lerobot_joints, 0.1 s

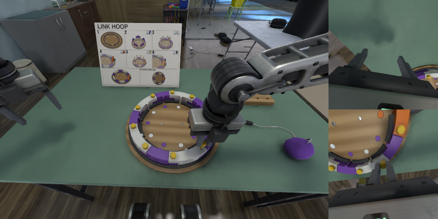R joints 112 36 -112 132 -82 72 87, 300 -108 88, 0 0 -100, 8 -100 0, 17. L joints 127 82 -122 113 -84 93 73, 360 391 130, 0 0 -100, 69 -72 0, 83. Torso joints 343. Base. Head 2 47. Camera 120 2 416, 68 2 -73, 3 -100 0
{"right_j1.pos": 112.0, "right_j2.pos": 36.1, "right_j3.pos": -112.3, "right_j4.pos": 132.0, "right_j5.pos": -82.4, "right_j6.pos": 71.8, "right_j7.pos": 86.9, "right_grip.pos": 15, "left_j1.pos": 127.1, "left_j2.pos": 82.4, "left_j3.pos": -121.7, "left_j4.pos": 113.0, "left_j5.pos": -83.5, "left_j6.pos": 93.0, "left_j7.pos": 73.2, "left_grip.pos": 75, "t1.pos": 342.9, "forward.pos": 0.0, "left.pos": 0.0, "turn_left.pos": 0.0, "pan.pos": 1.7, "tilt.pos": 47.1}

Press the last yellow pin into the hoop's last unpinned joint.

{"right_j1.pos": 109.5, "right_j2.pos": 35.4, "right_j3.pos": -114.2, "right_j4.pos": 131.8, "right_j5.pos": -86.3, "right_j6.pos": 70.3, "right_j7.pos": 88.0, "right_grip.pos": 0, "left_j1.pos": 127.1, "left_j2.pos": 82.4, "left_j3.pos": -121.8, "left_j4.pos": 112.9, "left_j5.pos": -83.5, "left_j6.pos": 93.0, "left_j7.pos": 73.2, "left_grip.pos": 75, "t1.pos": 342.9, "forward.pos": 0.2, "left.pos": 0.0, "turn_left.pos": 0.0, "pan.pos": 1.6, "tilt.pos": 47.1}
